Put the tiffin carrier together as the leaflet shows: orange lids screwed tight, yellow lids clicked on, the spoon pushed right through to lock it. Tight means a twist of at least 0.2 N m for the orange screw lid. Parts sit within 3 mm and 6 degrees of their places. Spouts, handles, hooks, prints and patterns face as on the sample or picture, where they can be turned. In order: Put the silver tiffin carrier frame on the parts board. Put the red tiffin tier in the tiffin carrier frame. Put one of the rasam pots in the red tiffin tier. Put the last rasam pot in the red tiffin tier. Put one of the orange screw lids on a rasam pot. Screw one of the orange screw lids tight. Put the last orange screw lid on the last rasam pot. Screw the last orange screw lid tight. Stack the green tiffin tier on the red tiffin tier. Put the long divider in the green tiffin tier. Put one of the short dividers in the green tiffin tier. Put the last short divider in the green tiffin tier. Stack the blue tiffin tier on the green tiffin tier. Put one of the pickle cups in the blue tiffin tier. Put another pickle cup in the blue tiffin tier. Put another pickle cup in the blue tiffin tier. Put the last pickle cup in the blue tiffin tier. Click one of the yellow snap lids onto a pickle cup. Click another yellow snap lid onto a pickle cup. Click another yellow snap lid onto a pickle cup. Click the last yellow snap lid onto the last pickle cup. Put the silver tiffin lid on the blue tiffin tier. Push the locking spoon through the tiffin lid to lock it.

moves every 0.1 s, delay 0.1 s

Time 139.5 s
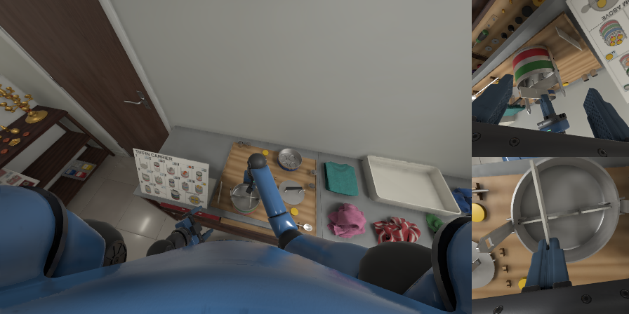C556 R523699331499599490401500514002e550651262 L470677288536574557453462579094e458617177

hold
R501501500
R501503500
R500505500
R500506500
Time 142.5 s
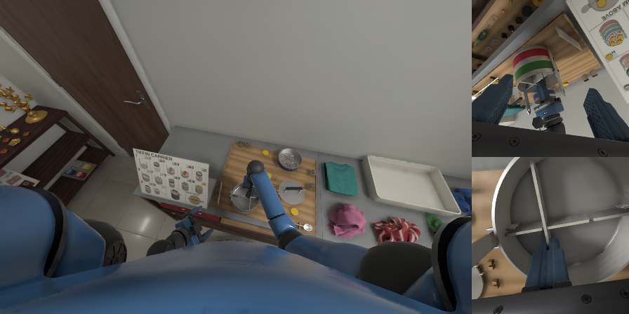C556 R523713331499599489401500514002e551652262 L470677288536574557453462579094e458617177

hold
R500501500500500500500
R501501500500500500513
hold
hold
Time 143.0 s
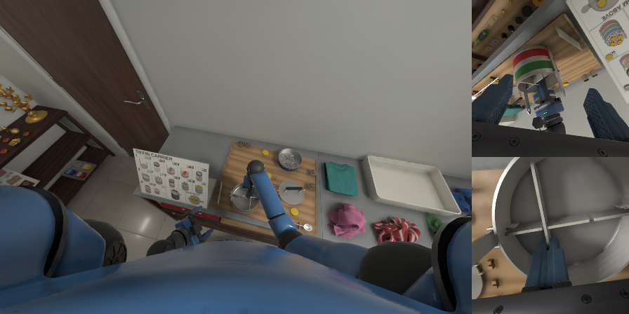C556 R523713331499599489401500513003e551652262 L470677288536574557453462579094e458617177

hold
hold
hold
R499489500
R497478501500500500509
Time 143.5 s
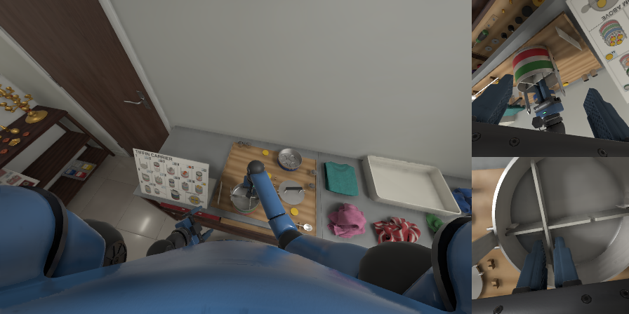C556 R523713331499599489401500513015e551652262 L470677288536574557453462579094e458617177

R487471506500500501500
R476470512500500502500
R464480515500499503500
R455491516500499505500
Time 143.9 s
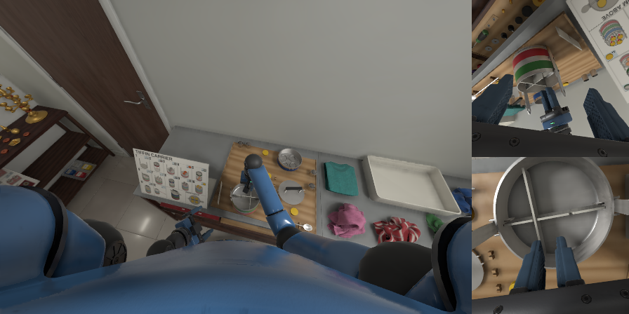C556 R519703333498599490401499513019e548650266 L470677288536574557453462579094e458617177

R452496516501499506500
R454498515501498506500
R460504513500498505500
R467510511500499504500
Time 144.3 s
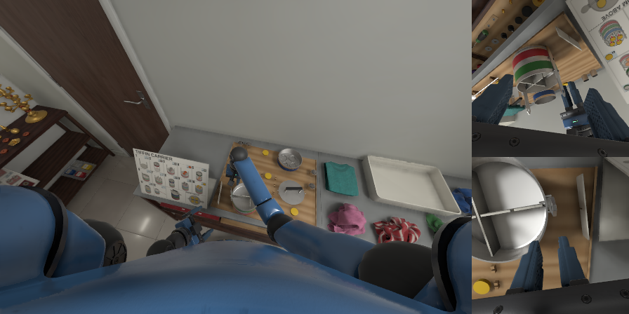C556 R497699340490599490401491511024e540646275 L470677288536574557453462579094e458617177

R475516509
R481519507
R486517506
R490512504
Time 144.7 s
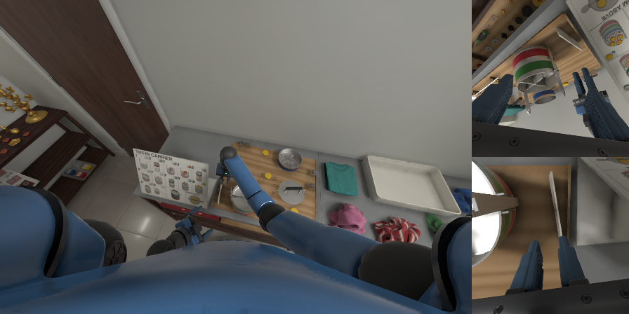C556 R485706344487599489401488510024e534641282 L470677288536574557453462579094e458617177

R495506502
hold
hold
R498510499
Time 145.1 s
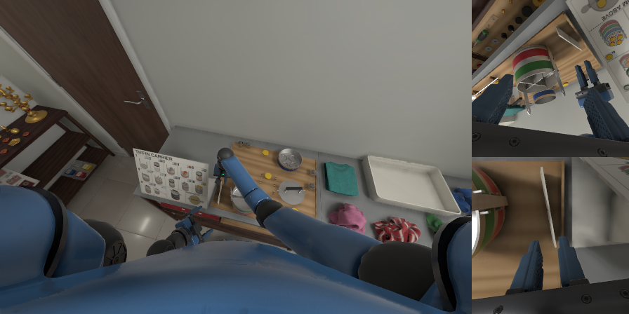C556 R482709345487599490401488510024e532640284 L470677288536574557453462579094e458617177

R496521498
R494526497501501500500
R494526497
R495523497
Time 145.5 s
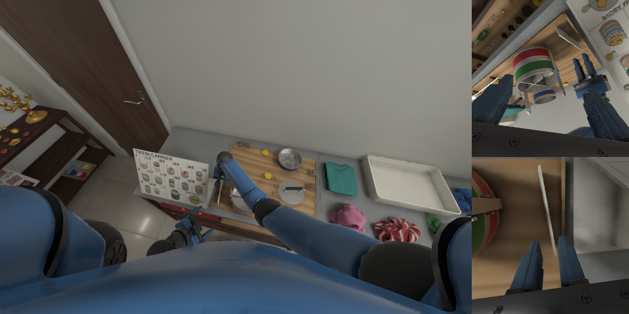C556 R481717344487599490401488510024e530639285 L470677288536574557453462579094e458617177

R497518498
R498515498
R498512499
R499507500
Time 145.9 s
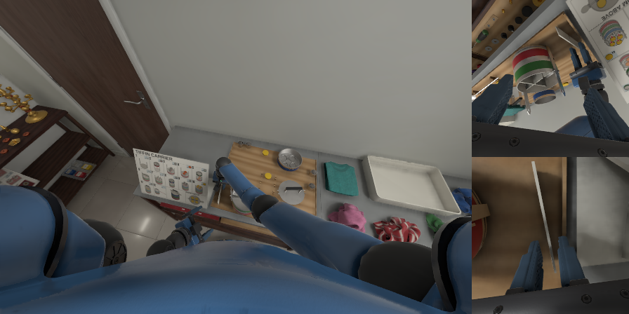C556 R479726343487599491401488511024e527636288 L470677288536574557453462579094e458617177

hold
R500499500
R501500499500500500476
hold
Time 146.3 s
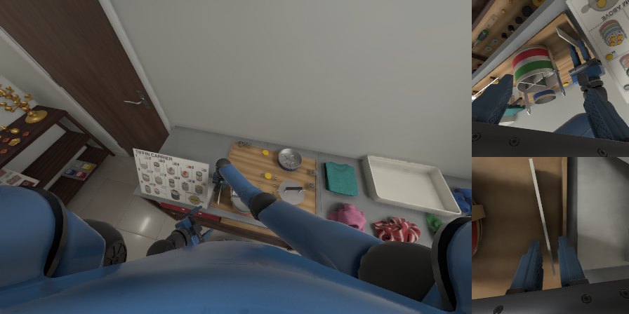C556 R479728343487599491401488511024e527635289 L470677288536574557453462579094e458617177

R500499500
hold
hold
hold
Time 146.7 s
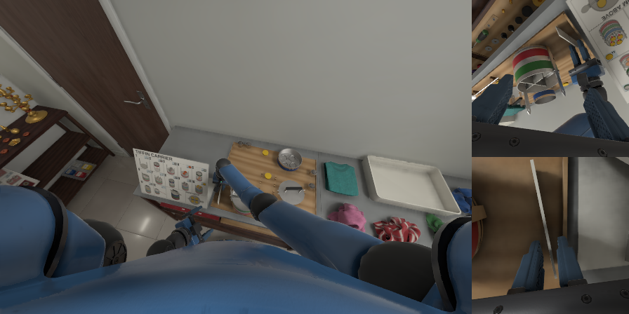C556 R479728343487599491401488511014e527635289 L470677288536574557453462579094e458617177

hold
hold
hold
hold
R502490502
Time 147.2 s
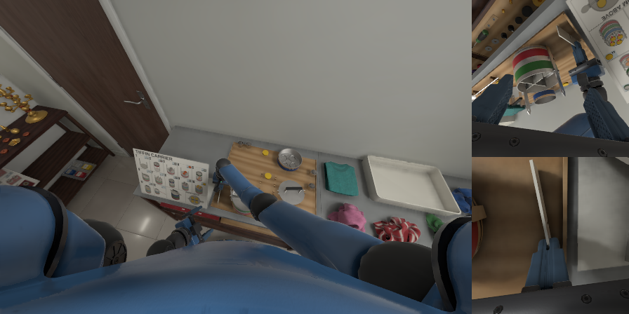C556 R479728343487599491401488511002e527635289 L470677288536574557453462579094e458617177

R504478505
R507467513
R509459521
R510455524
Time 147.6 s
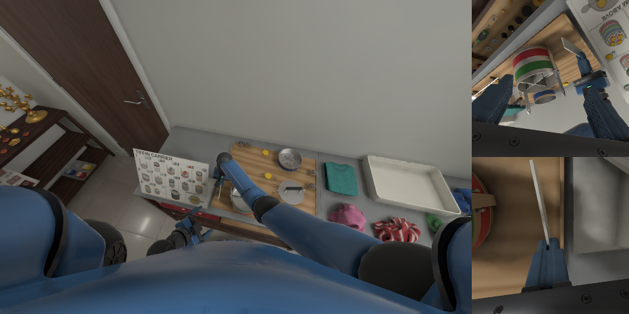C556 R481716348486599491401487511002e529637287 L470677288536574557453462579094e458617177

R512455524
R525463517499500497500
R540474508499501495500
R549486499499502494500
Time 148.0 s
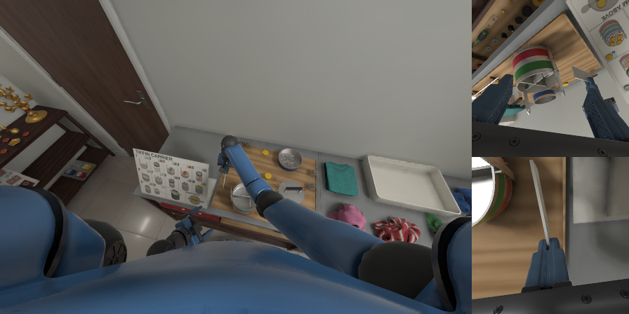C556 R490698356489599491401490511002e532636291 L470677288536574557453462579094e458617177

R552494490499502492500
R540501477499501494500
R524505465499500496500
R511507459
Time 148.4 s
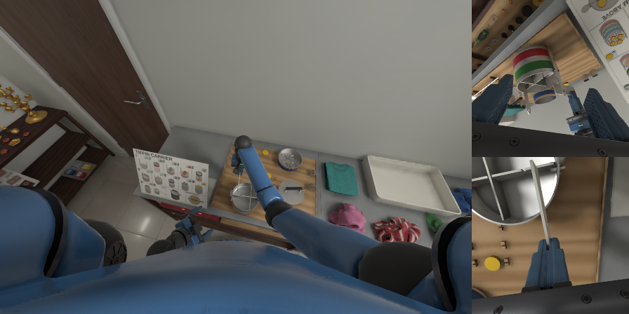C556 R509696350497599490401498513002e540642284 L470677288536574557453462579094e458617177

R501507459
R498506467
R499505478
R500503490
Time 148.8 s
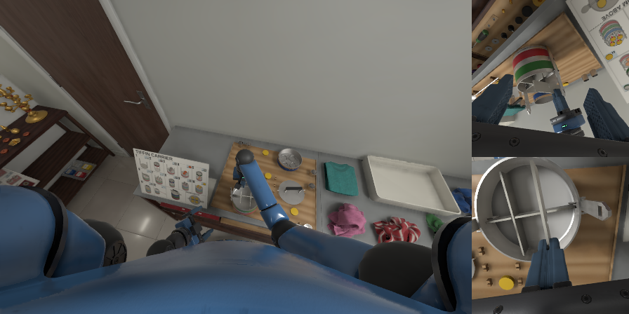C556 R511699334499599490401500513002e545649270 L470677288536574557453462579094e458617177

hold
hold
hold
hold
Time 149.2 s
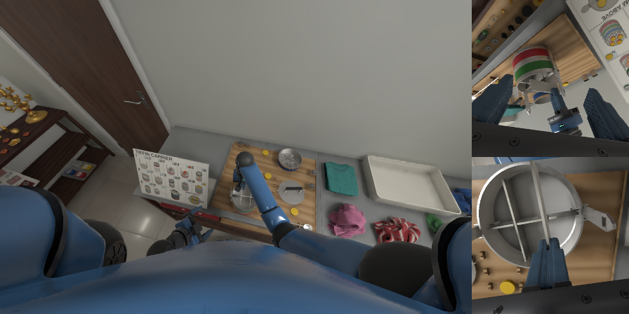C556 R510699332499599489401500513002e546650267 L470677288536574557453462579094e458617177

R500499499
R500501499
R500504500500501500500
R500505500
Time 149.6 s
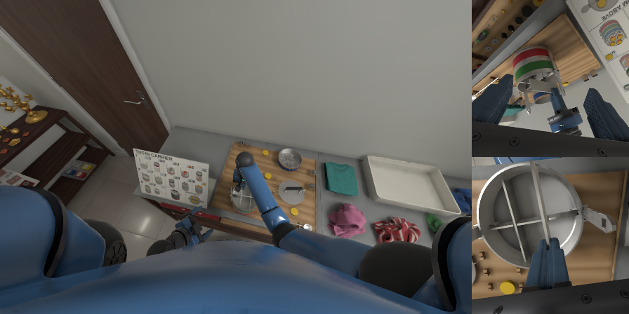C556 R510700332499599489401500513002e546650267 L470677288536574557453462579094e458617177

R501505500
R500505500
R500505500
R500505500
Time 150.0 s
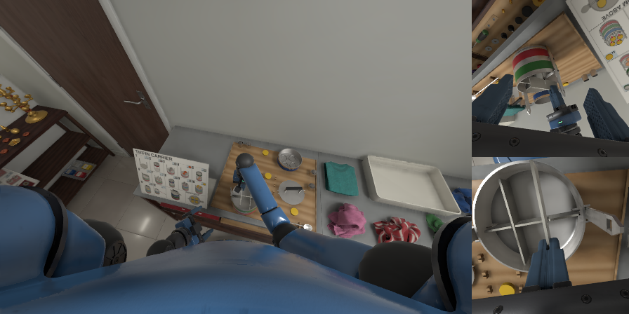C556 R511702332499599489401500514002e546650267 L470677288536574557453462579094e458617177

R500505499
R500505499
R500505500
R500505500
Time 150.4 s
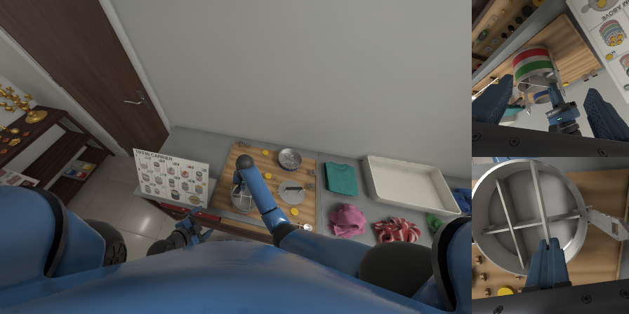C556 R510705332499599489401500514002e546650267 L470677288536574557453462579094e458617177

R500505500
R500506500
R500506500
R500505500
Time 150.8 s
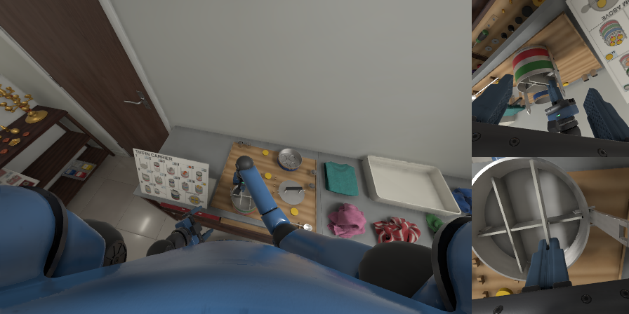C556 R510707332499599489401500514002e546650267 L470677288536574557453462579094e458617177

R500505500
R500505500
R500505500
R500503500
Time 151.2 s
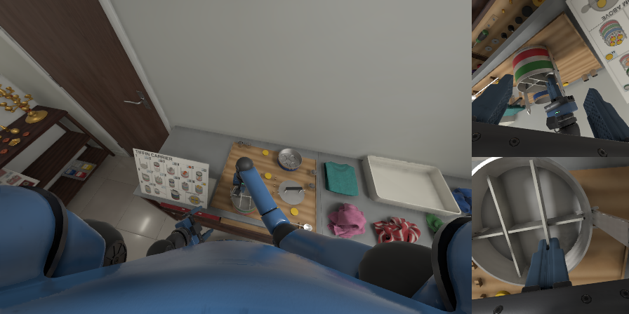C556 R510710332499599489401500514002e546650267 L470677288536574557453462579094e458617177

R500501500
hold
hold
R500503500
R500506500
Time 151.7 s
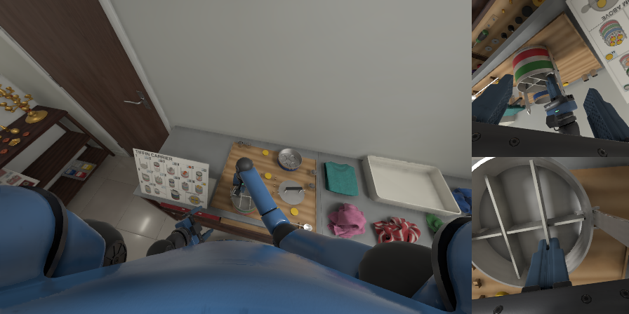C556 R510710332498599489401500514002e546650267 L470677288536574557453462579094e458617177

R500507500
R500505500
R500503500
hold
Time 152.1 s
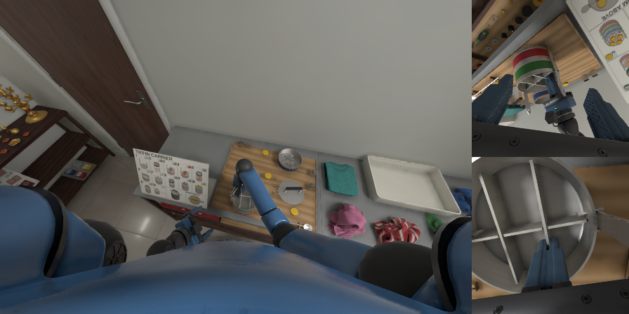C556 R510713332498599489401500514002e546650267 L470677288536574557453462579094e458617177

hold
R500501500500500500513
hold
hold
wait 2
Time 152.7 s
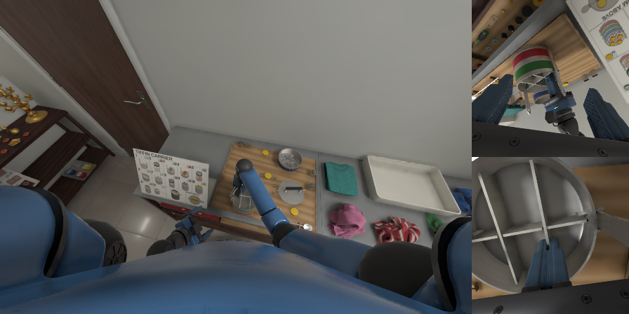C556 R510713333498599489401500514002e546650267 L470677288536574557453462579094e458617177

hold
hold
hold
R501487500
R505476502501501500509
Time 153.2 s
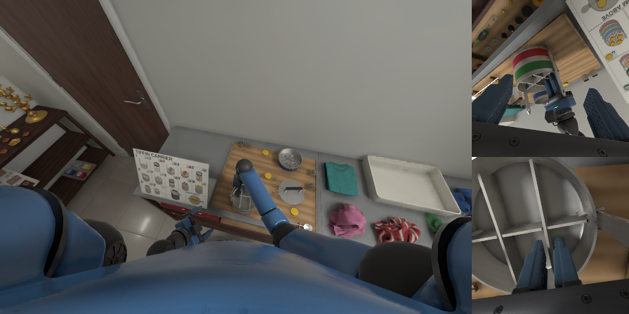C556 R511713332498599489401500514015e546650267 L470677288536574557453462579094e458617177

R520476510502503500500
R535480518503504499500
R542483522504505499500
R544485523504506499500
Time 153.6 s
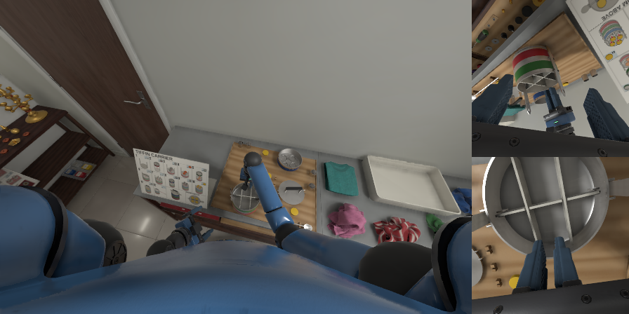C556 R521702338498600493402500518020e548650267 L470677288536574557453462579094e458617177

R544486524505507498500
R544487524505506498500
R545489523504506498500
R545490524505506498500
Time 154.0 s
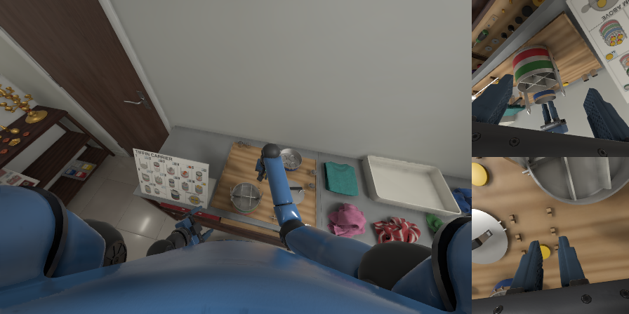C556 R541696349500600500404500528024e553650270 L470677288536574557453462579094e458617177

R545493524505506498500
R546494523504506498500
R546495524504507498500
R546496524505507498500
